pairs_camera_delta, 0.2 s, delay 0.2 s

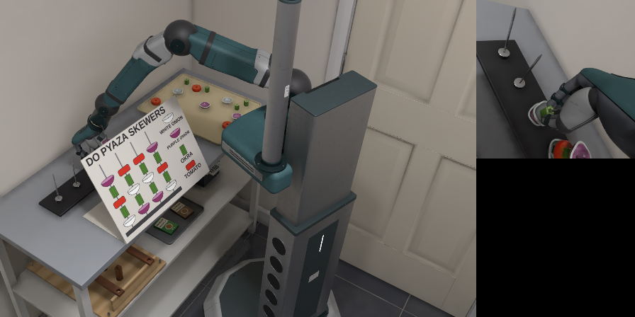R -498 -2 1874, 11 76 64, -98 -1 18, 12, tips 16 28 124, 21 57 125, 4 53 124. Base. Camera 1345, 5 -75 -66

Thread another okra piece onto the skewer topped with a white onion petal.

position x=+0 y=+3 z=+3 rotation rx=+0.0 ry=-0.1 rz=+0.1 grip=-12 thumb thumb_x=+0 thumb_y=+6 thumb_z=-1 index index_x=+0 index_y=-3 index_z=-1 middle middle_x=+0 middle_y=+0 middle_z=+0 | base forward=+0 left=+0 turn_left=+0.0
